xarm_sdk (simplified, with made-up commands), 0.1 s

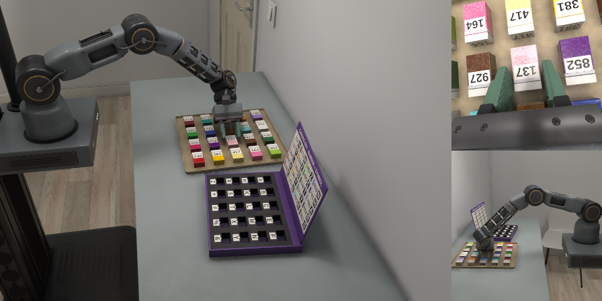R 617 -11 30, 1 -73 -68, -100 -3 1, 40. Base. Camera 383 -1138 804, 15 79 -59, 98 -18 2
arm.set_servo_cartesian([617.2, -11.2, 29.7, 179.2, -47.2, -87.9])
arm.set_gripper_position(358)
base.move(0.0, 0.0, 0.0)

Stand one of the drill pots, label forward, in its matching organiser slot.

arm.set_servo_cartesian([617.7, -10.2, 28.8, 179.2, -47.2, -87.9])
arm.set_gripper_position(268)
